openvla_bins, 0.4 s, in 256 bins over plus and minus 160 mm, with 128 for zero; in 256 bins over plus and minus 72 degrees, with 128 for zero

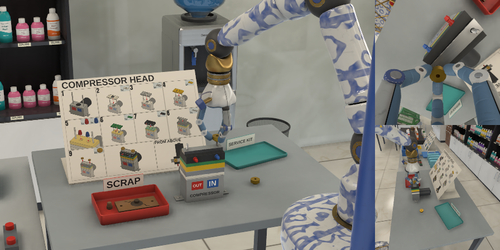R 80 28 1664, 0 93 36, -46 -32 82, 20, tips 0 -18 146, 16 10 146, -15 9 146. Base. Camera 797, 1 -93 -36

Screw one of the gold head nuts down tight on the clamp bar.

128 134 131 129 128 128 10 128 128 128 128 128 128 128 128 128 128 128 128
